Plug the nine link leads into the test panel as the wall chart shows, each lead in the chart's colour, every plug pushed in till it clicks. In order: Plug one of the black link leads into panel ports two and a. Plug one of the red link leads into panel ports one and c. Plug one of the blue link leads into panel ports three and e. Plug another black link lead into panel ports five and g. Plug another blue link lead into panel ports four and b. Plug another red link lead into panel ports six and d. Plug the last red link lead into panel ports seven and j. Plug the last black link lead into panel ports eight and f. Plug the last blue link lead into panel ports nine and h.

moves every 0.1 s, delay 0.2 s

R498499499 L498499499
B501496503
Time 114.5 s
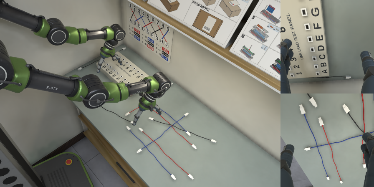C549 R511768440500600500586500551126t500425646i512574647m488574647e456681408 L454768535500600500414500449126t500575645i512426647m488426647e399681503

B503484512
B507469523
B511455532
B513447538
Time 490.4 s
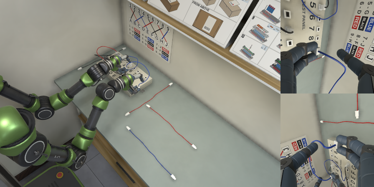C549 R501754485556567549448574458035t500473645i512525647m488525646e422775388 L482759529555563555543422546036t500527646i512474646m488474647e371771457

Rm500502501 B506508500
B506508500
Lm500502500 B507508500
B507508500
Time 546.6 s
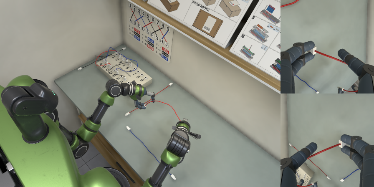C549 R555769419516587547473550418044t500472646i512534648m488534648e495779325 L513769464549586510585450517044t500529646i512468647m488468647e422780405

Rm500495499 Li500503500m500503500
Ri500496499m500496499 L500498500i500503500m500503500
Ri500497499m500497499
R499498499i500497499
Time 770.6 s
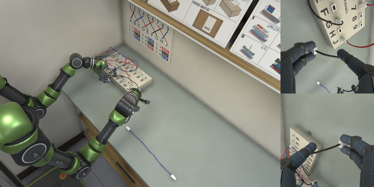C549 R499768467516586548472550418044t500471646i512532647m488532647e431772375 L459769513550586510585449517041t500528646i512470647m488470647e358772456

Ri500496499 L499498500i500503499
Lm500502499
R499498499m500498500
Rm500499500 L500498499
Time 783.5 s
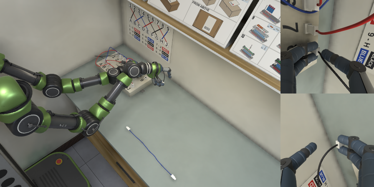C549 R537754494557579520426561472040t500471646i512528646m488528647e436757423 L505780542559562552545421542006t500498639i512474646m488474646e381754481

L498505500
L497509500
L497512500
L497514500
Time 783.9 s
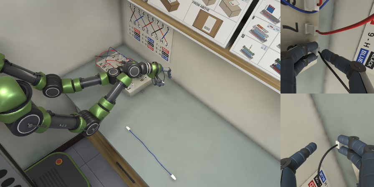C549 R537754494557579520426561472040t500471646i512528646m488528647e436757423 L505780542559562552545421542006t500498639i512475646m488475646e381754481

L498516501
L498517501
Ri500500501 L498516501
hold
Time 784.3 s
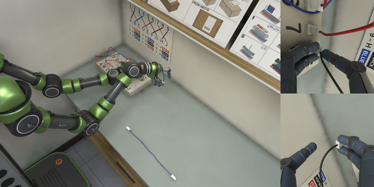C549 R536754494557579520426561472040t500471646i512528646m488528647e436757423 L505782542559561552545421542004t500498639i512477646m488477645e381754481

hold
hold
hold
L498504502t500532506i500497502m500497502
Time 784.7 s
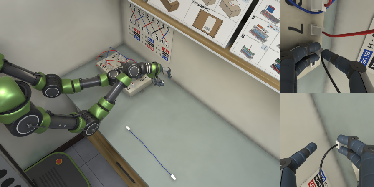C549 R536754494557579520426561472040t500471646i512528647m488528647e437757423 L505783542559561552545421542002t500498639i512479645m488479645e382754481

L498498501t500544505i500487502m500487502
Ri500500499 L498496501t500554502i500474502m500474502
L497495500t500535499i500460500m500460500
L495498499t500517500i500457498m500458498
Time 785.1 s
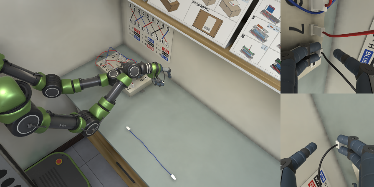C549 R537754494557580520426561472040t500471646i512528647m488528647e437757423 L505783542559562552545421542034t500529645i512478645m488478645e381754481

Ri500501500 L493499497t500503501i500462496m500462496
L493503496i500466495m500467495
L493503496i500479497m500479497
L494502496i500482497
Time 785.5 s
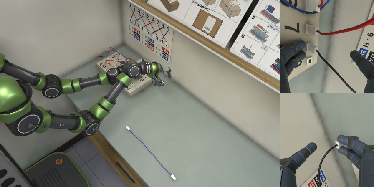C549 R537754494557579520426561472039t500471646i512527646m488528646e436757423 L505780542560561552545421542087t500553645i512450646m488449646e381755481

L494498496m500485497
L494491496m500486498
L494483497i500487498m500488498
Rm500501500 L495477498i500492499m500493499
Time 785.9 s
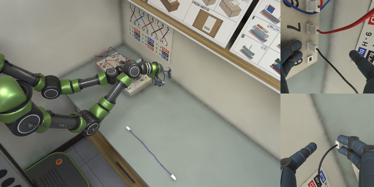C549 R537754494557580520426561472039t500471646i512528646m488528647e436757423 L503779541559561552545421542092t500552645i512443646m488442645e379756480

L497473499i500501500m500504501
Ri500501501 L498479499i500512502m500513502
Li500515502m500514502
L499495500i500512502
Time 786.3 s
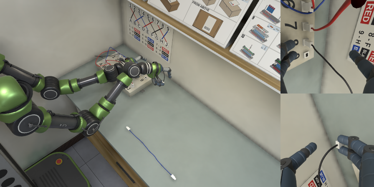C549 R537754494557580520426561472040t500471646i512528646m488528647e436757423 L502772540559562552545421542100t500552645i512435644m488436645e378757480

Rm500499500 Li500507501m500505501
hold
hold
R496490501502500498500 L490489495500501496500m500501500
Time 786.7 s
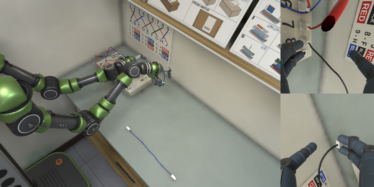C549 R537754494557580520426561472040t500471646i512528647m488529647e436757423 L502770540559562552545421542087t500552645i512448646m488448646e378757480

R492480503504499496500m500499500 L480479490499501491500
R484466508507499493500i500500499 L466466484498502486500
R476458512508498491500 L455457481497502482500
R467454518510497489500m500499500 L445453481496503480500
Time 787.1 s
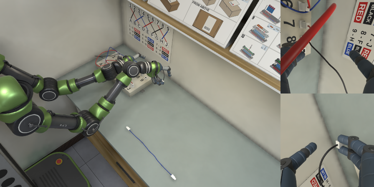C549 R536751495559578522427563473040t500471646i512528647m488528647e436757423 L499767538563559551541419542086t500552645i512449646m488449647e376759479

R459456522510496489500m500499500 L439454485494503479500
R452462527510494490500 L433458490492502480500
R446468531510493491500 L430464495490502481500
R441476535509492492500 L427472501488501482500
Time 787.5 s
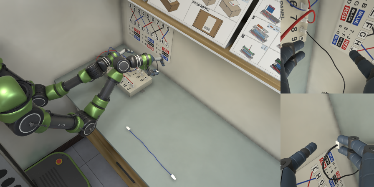C549 R525736501566568532436574478040t500471646i512528646m488528647e432759424 L483752532576546546524414545086t500552645i512449646m488449647e360768475

R437484538508492493500 L426479506487500484500
R435493540506491494500i500501501 L427488511486499486500
R435500541504490495500 L429496514486498488500
R436510541502490496500 L432506518485497490500
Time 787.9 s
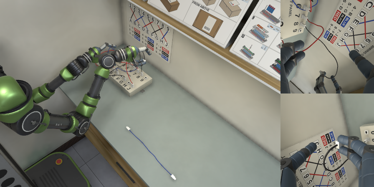C549 R507728513569558544445581480040t500471646i512528646m488528647e423761425 L459743533584536540508418556086t500552645i512449646m488449647e341775471

R438517540500490497500 L436514521484496491500
R440527539498491498500 L441523524482495493500
R444536537496491499500m500499499 L447532526481494494500
R452547534493492500500 L455543528481493497500
